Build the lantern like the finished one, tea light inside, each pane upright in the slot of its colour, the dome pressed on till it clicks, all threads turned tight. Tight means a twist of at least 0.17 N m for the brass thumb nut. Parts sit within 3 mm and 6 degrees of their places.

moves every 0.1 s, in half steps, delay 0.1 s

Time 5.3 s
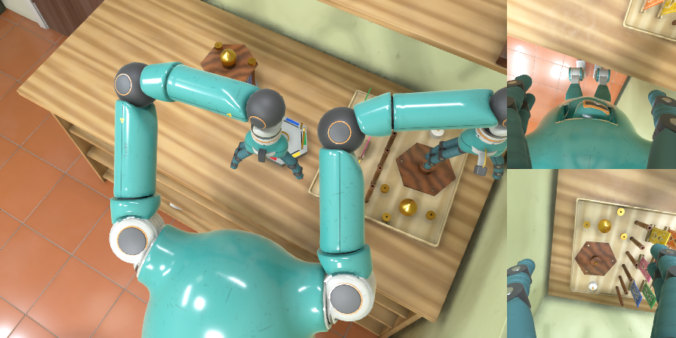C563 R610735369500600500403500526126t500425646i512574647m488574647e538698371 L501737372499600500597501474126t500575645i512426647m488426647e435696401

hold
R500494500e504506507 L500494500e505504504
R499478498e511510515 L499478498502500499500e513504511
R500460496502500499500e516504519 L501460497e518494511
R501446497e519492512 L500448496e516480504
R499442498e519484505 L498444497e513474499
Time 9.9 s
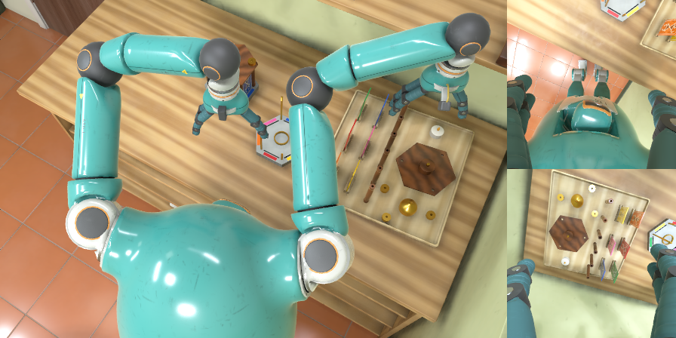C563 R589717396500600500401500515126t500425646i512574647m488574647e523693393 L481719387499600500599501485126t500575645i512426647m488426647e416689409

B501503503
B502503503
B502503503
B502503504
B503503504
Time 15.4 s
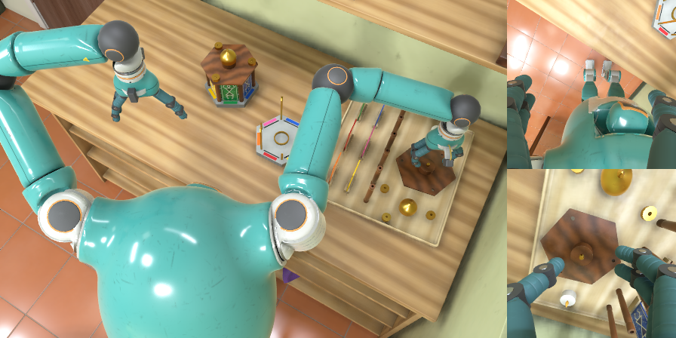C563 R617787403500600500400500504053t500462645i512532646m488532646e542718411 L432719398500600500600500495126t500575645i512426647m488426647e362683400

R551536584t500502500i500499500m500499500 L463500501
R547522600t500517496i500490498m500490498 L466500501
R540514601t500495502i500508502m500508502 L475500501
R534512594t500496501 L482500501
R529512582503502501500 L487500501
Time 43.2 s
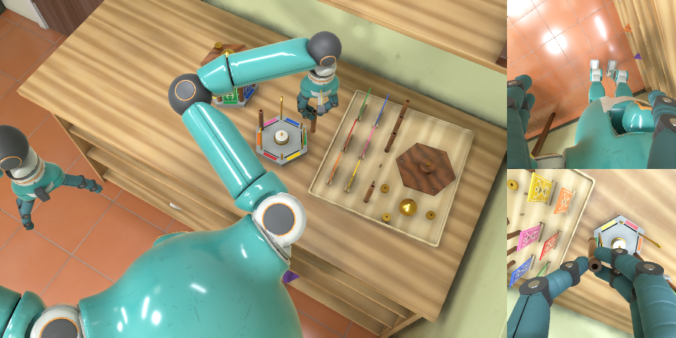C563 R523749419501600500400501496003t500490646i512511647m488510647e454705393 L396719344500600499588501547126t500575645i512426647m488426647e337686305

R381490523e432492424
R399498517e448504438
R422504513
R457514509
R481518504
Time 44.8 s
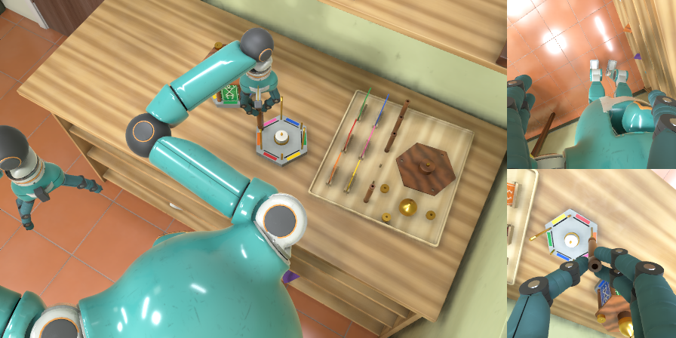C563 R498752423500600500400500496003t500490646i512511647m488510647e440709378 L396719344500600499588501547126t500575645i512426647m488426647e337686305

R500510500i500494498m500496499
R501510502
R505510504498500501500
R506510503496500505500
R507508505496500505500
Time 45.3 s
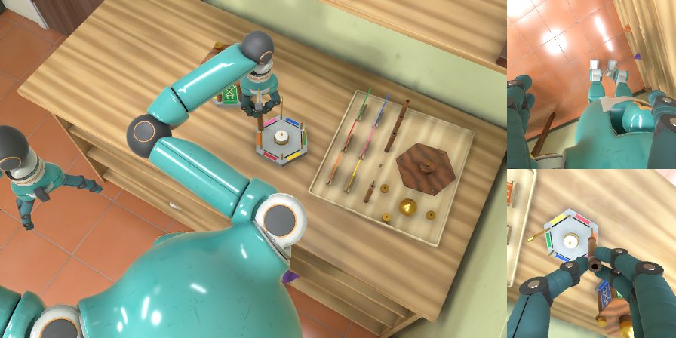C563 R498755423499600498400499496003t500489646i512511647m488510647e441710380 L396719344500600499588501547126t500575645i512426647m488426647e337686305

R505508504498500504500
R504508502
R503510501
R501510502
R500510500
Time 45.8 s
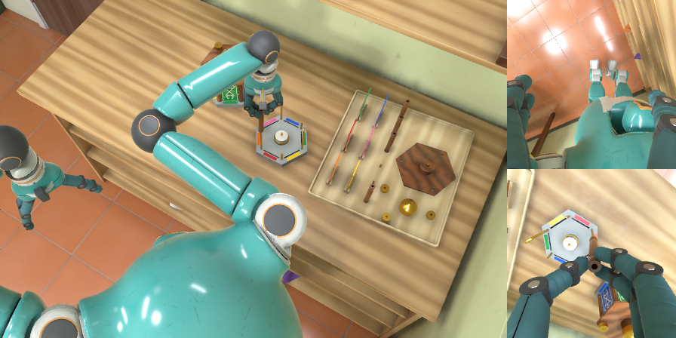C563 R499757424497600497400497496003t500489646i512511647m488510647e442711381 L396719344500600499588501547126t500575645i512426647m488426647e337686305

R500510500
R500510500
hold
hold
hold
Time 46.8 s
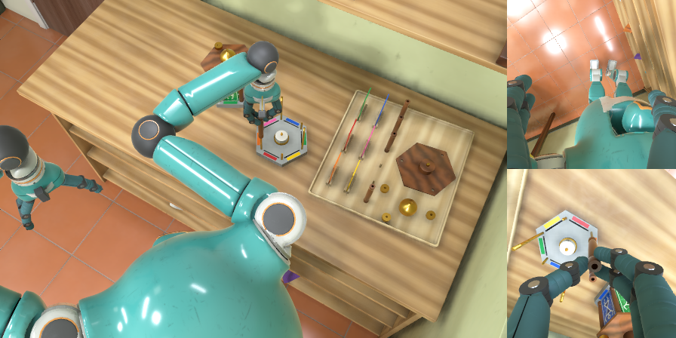C563 R498771424497600497400497496003t500489646i512511647m488510647e440720381 L396719344500600499588501547126t500575645i512426647m488426647e337686305

R500576500e497538499
R499554498
R501532497
hold
R500504500
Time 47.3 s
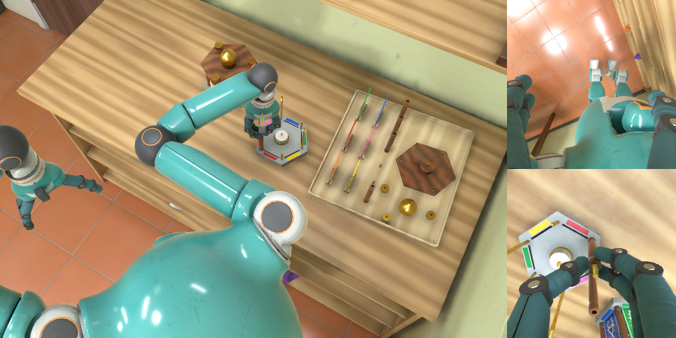C563 R498783424497600497400497496003t500489646i512511647m488510647e440726381 L396719344500600499588501547126t500575645i512426647m488426647e337686305

R500502500
hold
Rt500504498i500496498m500497499
Rt500501500i500499500m500499500
Rt500499500i500501500m500501500
Rt500498500i500502500m500502500
Rt500497500i500503500m500504500
Rt500496500i500505500m500504500
Rt500493500i500507500m500508500
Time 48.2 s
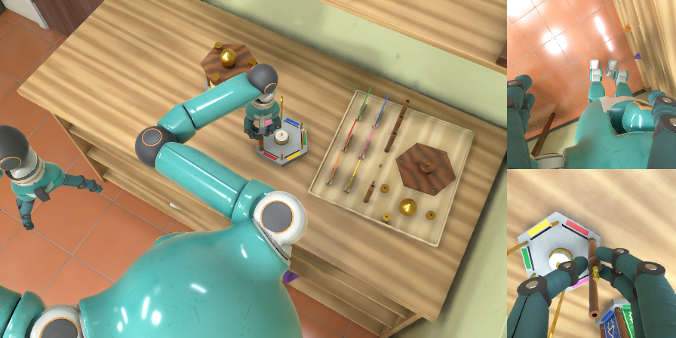C563 R498783424497600497400497496010t500486646i512514647m488513647e440726381 L396719344500600499588501547126t500575645i512426647m488426647e337686305

Ri500505500m500506500
hold
Rm500501500
R500496500
R500472500
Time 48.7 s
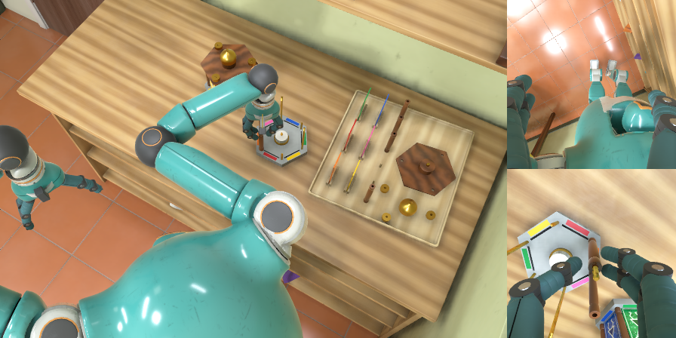C563 R498783424497600497400497496021t500480646i512519647m488519647e440726381 L396719344500600499588501547126t500575645i512426647m488426647e337686305

R500446500
R503432498
R513434495
R536456482
R562482464499500498500e521476525
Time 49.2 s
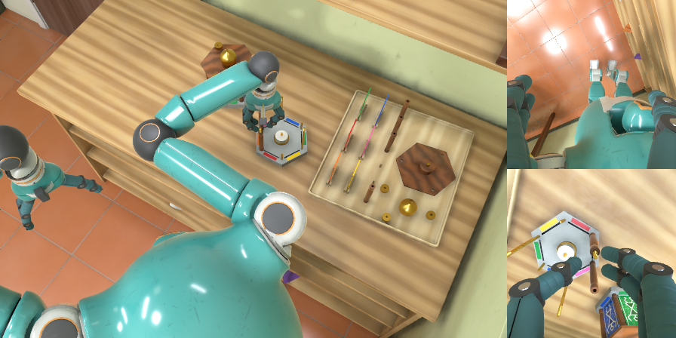C563 R500769423497600498400497496021t500480646i512519647m488519647e441718382 L396719344500600499588501547126t500575645i512426647m488426647e337686305

R588500449501500497500e535482540
R606508440e551486556
R613514436e568490569
R615512435501500497500e581486571
R614512434501500497500
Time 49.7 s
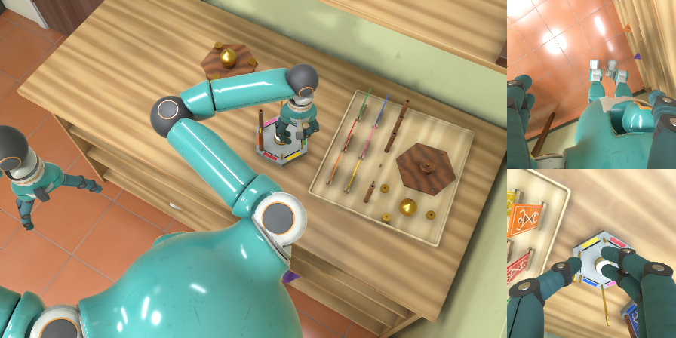C563 R530770406498600498400498496021t500480646i512519647m488519647e457713398 L396719344500600499588501547126t500575645i512426647m488426647e337686305

R614510434501500497500
R612512435501500497500
R613514436
R612518437501500497500
R605522439
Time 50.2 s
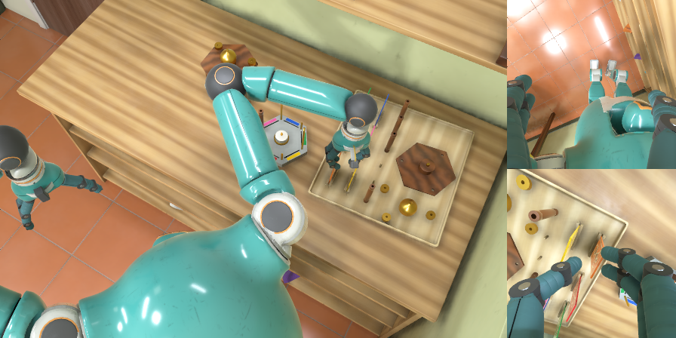C563 R558773390499600499400499497021t500480646i512519647m488519647e491711414 L396719344500600499588500547126t500575645i512426647m488426647e337686305

R577522453
R545522474
R517514490501500497500
R503504498
hold
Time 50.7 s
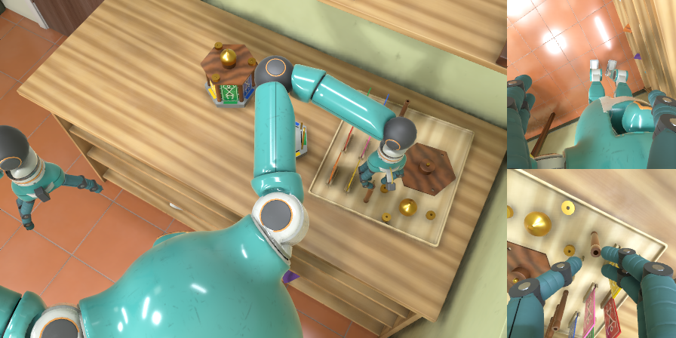C563 R572778382500600500400500496021t500480646i512519647m488519647e506712416 L396719344500600499588501547126t500575645i512426647m488426647e337686305

hold
R500508500
R500518500
R498530501
R498536501
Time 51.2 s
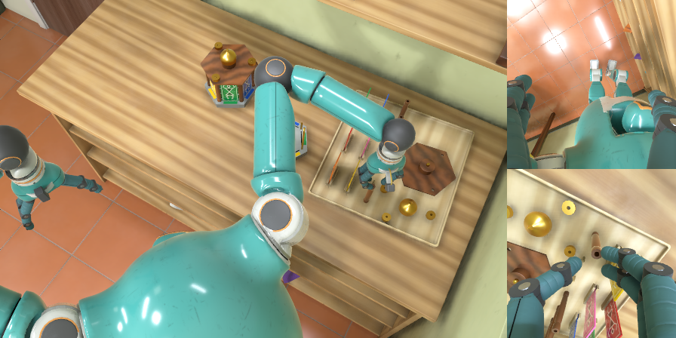C563 R573781382500600500400500496021t500480646i512519647m488519647e507714417 L396719344500600499588501547126t500575645i512426647m488426647e337686305

R500530500e503504501
R500520500
R500510500
hold
R500500500
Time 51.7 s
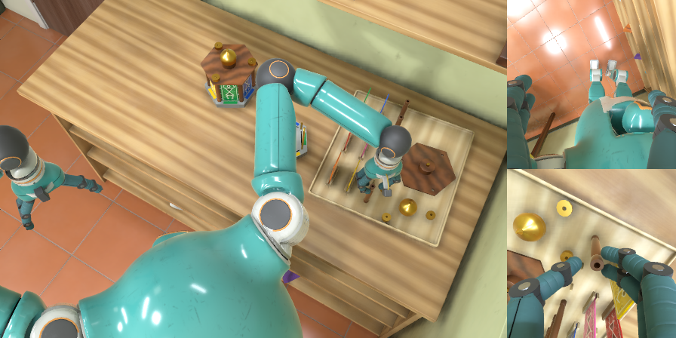C563 R572787382500600500400500496021t500480646i512519647m488519647e507715417 L396719344500600499588501547126t500575645i512426647m488426647e337685305

hold
Rt500505500i500495500m500494500
Rt500506500i500494500
Rt500506500i500494500m500493500
Rt500506499i500494499m500493499
Rt500506499i500494499m500493499
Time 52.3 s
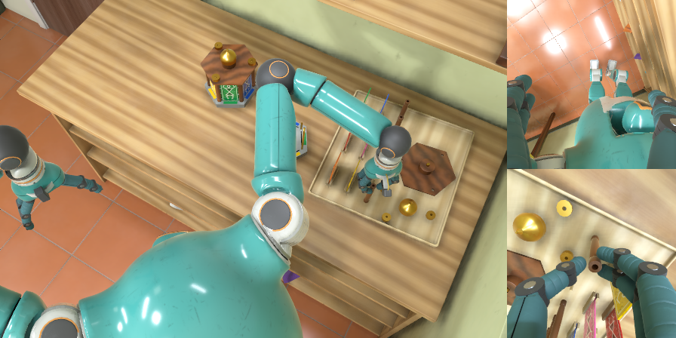C563 R572787382500600500400500497008t500487646i512513647m488512647e507715417 L396719344500600499588501547126t500575645i512426647m488426647e337685305

Rt500505500i500494500m500494500
Rt500501499i500499499m500498499
Rt500505498i500497498m500497498
R500496500t500506497i500496498m500496498
R500474500t500507497
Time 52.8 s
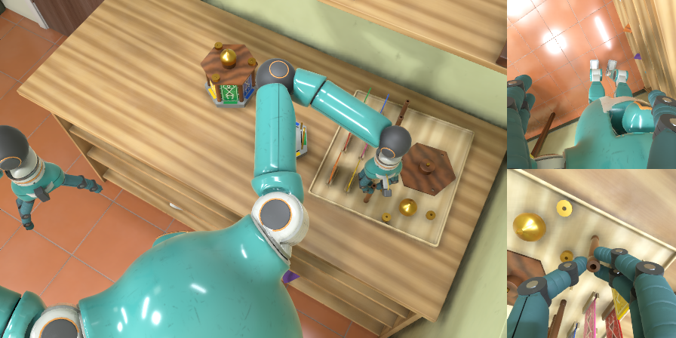C563 R572786382500600500400500497004t500489645i512511647m488509647e507715417 L396719344500600499588501547126t500575645i512426647m488426647e337685305

R498448501
R490424510i500495498m500495498
R481406523t500505498
R472400535
R464404542
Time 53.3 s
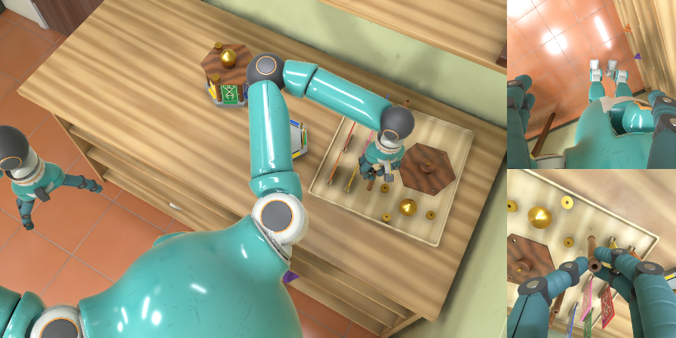C563 R569765386500600500400500497003t500489645i512511647m488509647e499706415 L396719344500600499588501547126t500575645i512426647m488426647e337685305

R464426542
R463452544
R451472559
R438484576
R426490587
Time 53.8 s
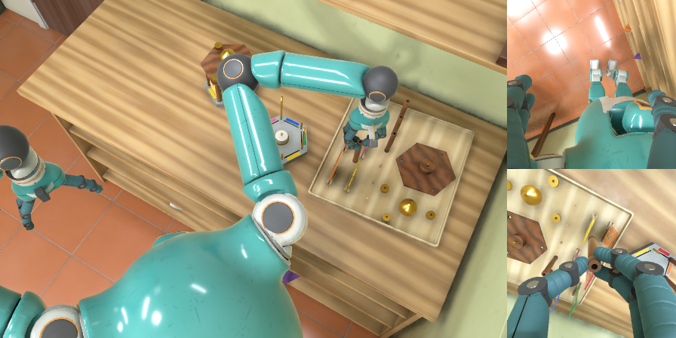C563 R554752403501600500400501497003t500489645i512511647m488509647e482705411 L396719344500600499588501547126t500575645i512426647m488426647e337685305

R420490593e421498467
R420490593501500502500e431486464
R420488593e444492468
R422488592501500502500e456482468
R423490594e466486473
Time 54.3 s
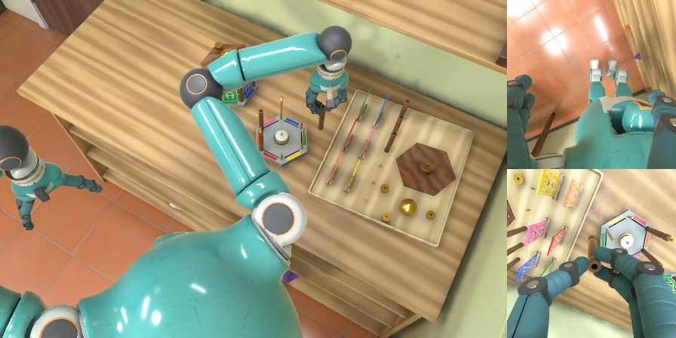C563 R532749429500600499400500496003t500489645i512511647m488509647e464704402 L396719344500600499588501547126t500575645i512426647m488426647e337685305

R422490592e477498484
R422492589e483506491
R435496575501500502500e493490492
R453502558e499484494
R473510534e502494499
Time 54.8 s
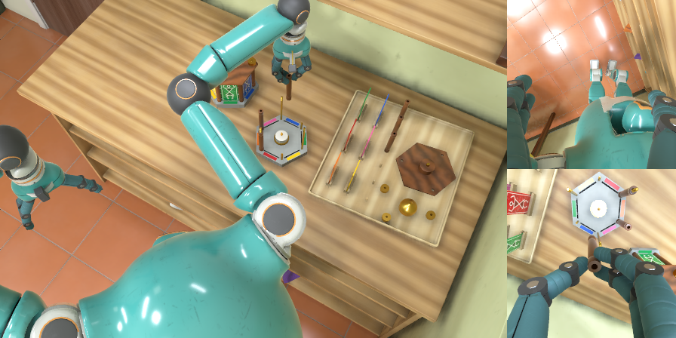C563 R515748448500600499400500496003t500489645i512511647m488509647e461703398 L396719344500600499588501547126t500575645i512426647m488426647e337686305

R489520513
R498512504
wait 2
R500500500
R498502501
R496504505
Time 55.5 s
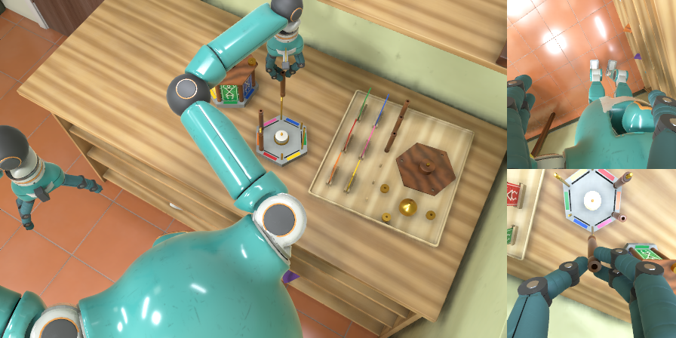C563 R514751449500600500400500497003t500489645i512511647m488509647e460704399 L396719344500600499588501547126t500575645i512426647m488426647e337685305

R498504504
R498506501
R500508500
R500508500
R502510499
